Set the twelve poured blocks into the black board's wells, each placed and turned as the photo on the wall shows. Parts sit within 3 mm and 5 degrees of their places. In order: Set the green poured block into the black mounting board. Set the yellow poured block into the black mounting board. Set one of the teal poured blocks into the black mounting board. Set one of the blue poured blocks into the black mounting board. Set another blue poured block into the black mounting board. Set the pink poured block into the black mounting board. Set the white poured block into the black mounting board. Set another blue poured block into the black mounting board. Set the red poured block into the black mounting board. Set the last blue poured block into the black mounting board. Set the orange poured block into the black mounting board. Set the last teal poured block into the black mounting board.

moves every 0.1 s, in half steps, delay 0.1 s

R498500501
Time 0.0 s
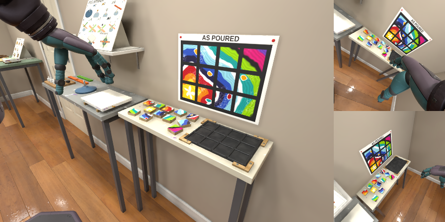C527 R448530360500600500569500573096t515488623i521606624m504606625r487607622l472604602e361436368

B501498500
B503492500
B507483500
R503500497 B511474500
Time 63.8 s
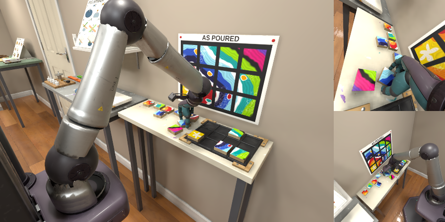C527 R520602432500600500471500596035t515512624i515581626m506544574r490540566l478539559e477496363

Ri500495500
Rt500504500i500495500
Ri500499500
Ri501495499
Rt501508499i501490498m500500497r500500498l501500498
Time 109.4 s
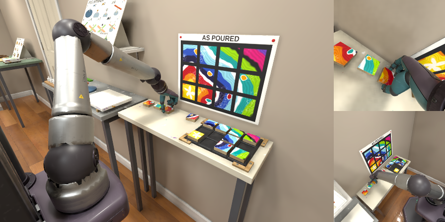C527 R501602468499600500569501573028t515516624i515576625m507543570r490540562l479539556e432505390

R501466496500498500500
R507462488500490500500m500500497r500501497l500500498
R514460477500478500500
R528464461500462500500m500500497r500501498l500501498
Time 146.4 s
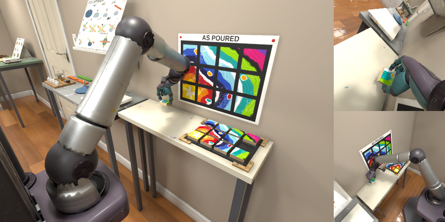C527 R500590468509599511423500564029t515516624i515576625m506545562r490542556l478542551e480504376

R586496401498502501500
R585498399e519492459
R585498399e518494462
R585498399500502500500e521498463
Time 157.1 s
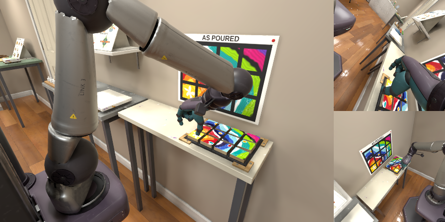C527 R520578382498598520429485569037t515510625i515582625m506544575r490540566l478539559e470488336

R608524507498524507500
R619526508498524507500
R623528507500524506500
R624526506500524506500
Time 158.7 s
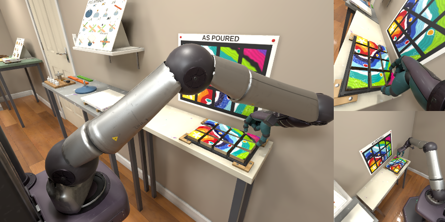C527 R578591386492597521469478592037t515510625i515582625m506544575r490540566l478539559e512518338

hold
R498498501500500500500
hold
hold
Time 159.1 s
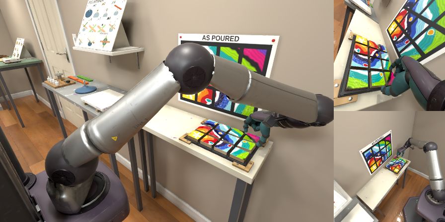C527 R578592386493597522470477593037t515510625i515582625m506544575r490540566l478539559e512518338

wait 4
R496498499
hold
hold
hold
R498512501
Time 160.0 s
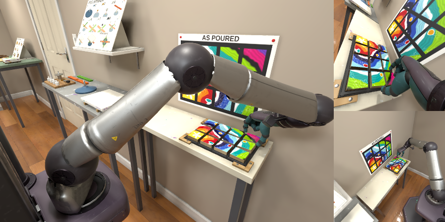C527 R578592386493597522470477593037t515510625i515582625m506544575r490540566l478539559e511518338

R497526503
R497530503
R497522503e507510509
R495512504e503504510
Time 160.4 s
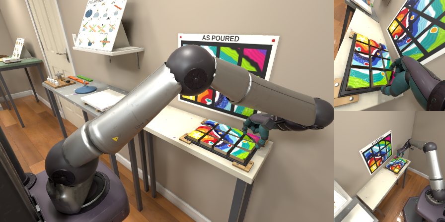C527 R578595386493597522470477593037t515510625i515582625m506544575r490540566l478539559e512519338

R491504505
R491500505500500500500
R493498504
hold
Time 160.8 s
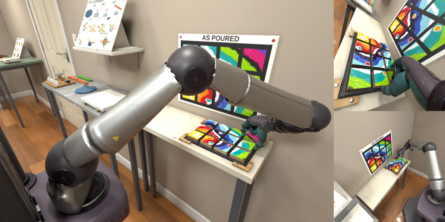C527 R577597387493597522470477593037t515510625i515582625m506544575r490540566l478539559e512519339

R496498501
hold
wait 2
R498492499
R498486499
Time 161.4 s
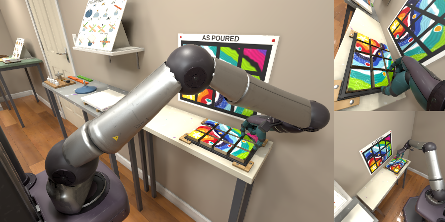C527 R576596387493597522470477593037t515510625i515582625m506544575r490540566l478539559e512518339

R498478499
R498472499
R497472490
R495472476
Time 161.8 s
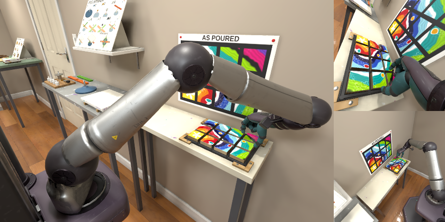C527 R576593387493597522470477593037t515510625i515582625m506544575r490540566l478539559e511517339

R491470455
R488466435
R486460416
R485454404
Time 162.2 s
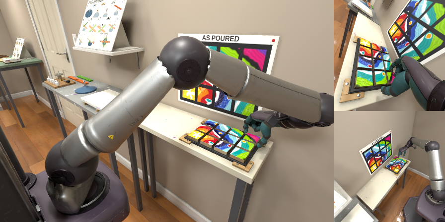C527 R575587377493597522470477593037t515510625i515582625m506544575r490540566l478539559e508513335

R485452398
R484454401
R485460411
R487468427
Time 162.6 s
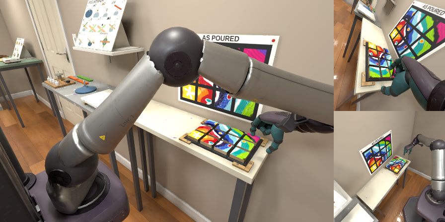C527 R573580362493597522470477593037t515510625i515582625m506544575r490540566l478539559e505511330

R490476445
R493484462
R494490479
R495494489
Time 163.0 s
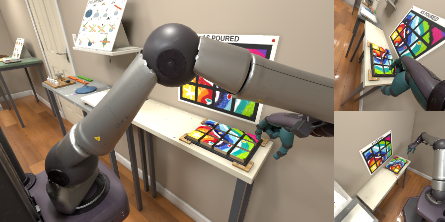C527 R572577353493597522470477593037t515510625i515582625m506544575r490540566l478539559e503509325

hold
hold
hold
hold
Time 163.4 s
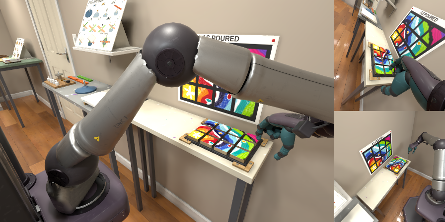C527 R572576352493597522470477593037t515510625i515582625m506544575r490540566l478539559e503509325

hold
hold
hold
hold
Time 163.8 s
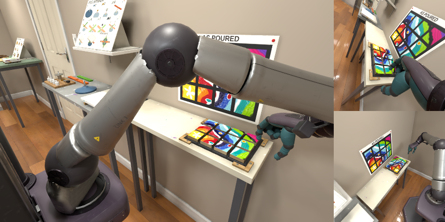C527 R572576352493597522470477593037t515510625i515582625m506544575r490540566l478539559e503509325

hold
hold
hold
hold
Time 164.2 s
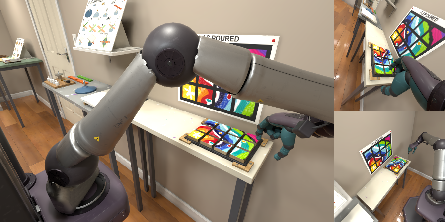C527 R572576352493597522470477593037t515510625i515582625m506544575r490540566l478539559e503509325

done
